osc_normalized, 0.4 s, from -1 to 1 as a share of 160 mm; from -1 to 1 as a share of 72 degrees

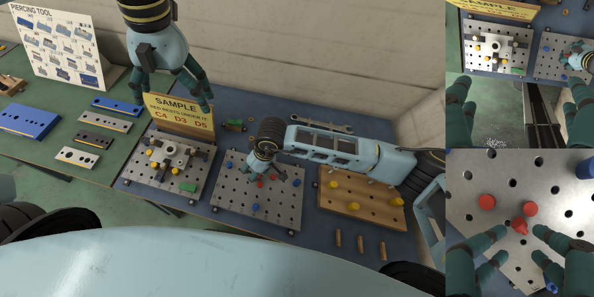R 368 -69 57, 0 0 -100, -73 69 0, 29, tips 19 -23 131, 19 23 131, -19 23 131, -19 -23 131. L 362 143 376, 0 0 -100, 0 -100 0, 112, tips 19 66 131, 19 -66 131, -19 -66 131, -19 66 131. Base. Camera 119 10 634, 48 7 -87, 15 -99 0

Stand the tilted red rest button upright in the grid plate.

[0.001, 0.000, -0.085, 0.000, 0.000, 0.000, 0.47, 0.000, 0.000, 0.000, 0.000, 0.000, 0.000, 0.000, 0.000, 0.000, 0.000, 0.000, 0.000, 0.000, 0.000, 0.000, 0.000, 0.000, 0.000, -1.00, 0.000, 0.000, 0.000, 0.000, 0.000, 0.000, 0.000, 0.000, 0.000, 0.000, 0.000, 0.000, 0.000, 0.000, 0.000]
